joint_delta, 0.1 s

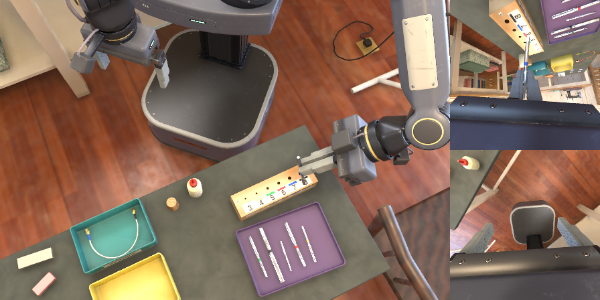R joints -31 41 12 81 -24 73 51, 443 52 228, 0 0 -100, 0 -100 0, 110. L joints 36 34 -10 81 38 73 41, 483 404 146, 33 -67 -67, 94 29 16, 5. Torso joints 516. Camera 773 356 877, -34 -13 -93, -34 94 -1

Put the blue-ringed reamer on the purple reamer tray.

L465492489480440477481495
